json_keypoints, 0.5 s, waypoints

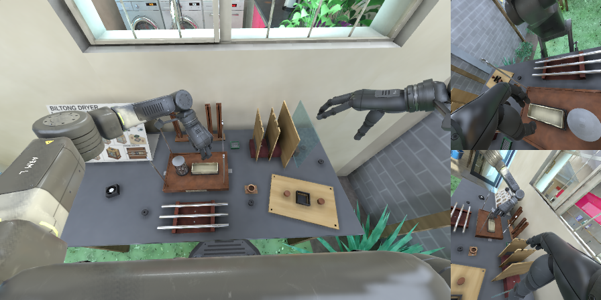R 386 -346 374, 12 17 -98, 56 80 21, 96, tips 15 -12 123, 21 106 124, 4 106 125, -13 107 122, -28 104 102. L 458 88 156, 5 3 -100, 75 66 6, 39, tips 15 -20 124, 24 -73 125, 6 -74 125, -10 -41 66, -21 -39 59. Base. Head -2 54. Camera 66 -5 712, 58 -2 -81, -3 -100 0
{"right": {"points": [371.2, -366.3, 491.5, 353.4, -392.5, 362.0, 418.2, -299.3, 386.3], "thumb": [15.0, -12.1, 123.1], "index": [21.1, 105.7, 124.2], "middle": [4.0, 106.3, 125.3], "ring": [-12.5, 106.7, 121.6], "little": [-28.2, 104.4, 102.2]}, "left": {"points": [451.4, 84.6, 276.1, 480.0, 107.6, 158.2, 435.9, 68.9, 154.6], "thumb": [15.3, -19.8, 124.3], "index": [23.7, -73.3, 125.5], "middle": [5.8, -73.8, 125.1], "ring": [-9.7, -40.6, 65.9], "little": [-20.7, -39.3, 59.3]}, "base": [0.0, 0.0, 0.000], "head": [-0.034, 0.941]}

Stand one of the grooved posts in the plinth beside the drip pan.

{"right": {"points": [371.2, -366.6, 491.5, 353.4, -392.7, 362.0, 418.2, -299.6, 386.3], "thumb": [14.9, -12.0, 123.1], "ring": [-12.6, 106.7, 121.6]}, "left": {"points": [503.3, 78.0, 317.8, 514.1, 109.8, 199.0, 497.6, 53.8, 196.8], "thumb": [15.3, -20.1, 124.3], "index": [23.7, -74.3, 125.5], "middle": [5.8, -74.4, 125.1], "ring": [-9.8, -39.7, 65.9], "little": [-21.3, -38.8, 60.0]}, "base": [-0.2, 0.2, 0.000], "head": [-0.035, 0.941]}
